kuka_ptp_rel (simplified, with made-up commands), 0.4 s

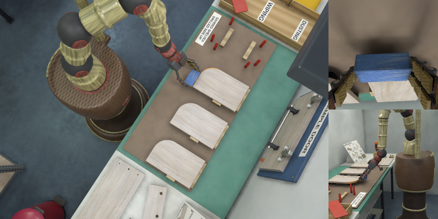R joints -51 17 44 112 60 -36 -8, 443 283 66, 63 -3 -77, 5 100 1, 89. Torso joints 253. Base. Camera 534 -159 1417, -9 16 -98, 87 49 0

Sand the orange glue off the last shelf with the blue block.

PTP_REL {A1 0.82, A2 -1.44, A3 1.47, A4 1.69, A5 -2.60, A6 -0.89, A7 2.43}
GRIP(75.5)
